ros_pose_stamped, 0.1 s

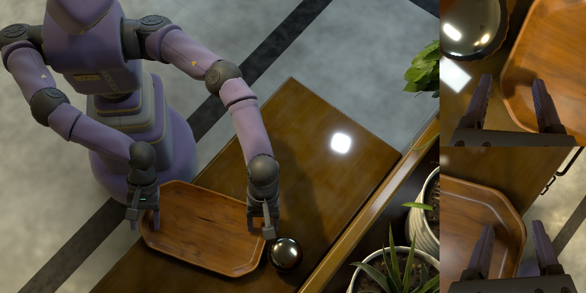R 504 120 31, 63 -8 -78, -5 -100 6, 42. L 530 388 31, 44 1 -90, -11 -99 -6, 45. Camera 795 289 1161, -38 1 -92, 7 100 -2
right_pose: {position: {x: 0.5043, y: 0.1198, z: 0.0312}, orientation: {x: 0.942, y: -0.016, z: 0.333, w: 0.036}}
right_gripper: {position: 0.0416}
left_pose: {position: {x: 0.5301, y: 0.3884, z: 0.0310}, orientation: {x: -0.973, y: 0.060, z: -0.223, w: 0.017}}
left_gripper: {position: 0.0447}

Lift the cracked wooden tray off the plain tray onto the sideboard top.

right_pose: {position: {x: 0.5039, y: 0.1198, z: 0.0296}, orientation: {x: 0.942, y: -0.016, z: 0.332, w: 0.035}}
right_gripper: {position: 0.0220}
left_pose: {position: {x: 0.5300, y: 0.3880, z: 0.0291}, orientation: {x: -0.973, y: 0.060, z: -0.223, w: 0.017}}
left_gripper: {position: 0.0220}
